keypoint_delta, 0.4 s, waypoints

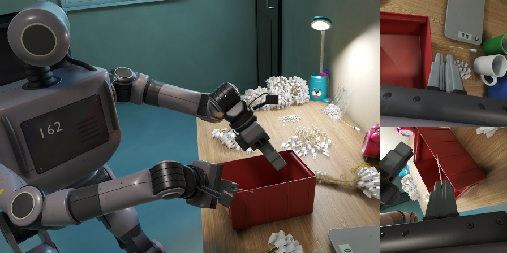R 42 510 694, 60 56 57, -27 81 -52, 1. L 167 495 758, 56 79 -25, -5 -27 -96, 5. Camera 685, -5 44 90, 99 10 0

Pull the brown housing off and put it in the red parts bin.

R500500500499504498501497502 L502529520540484558534475549
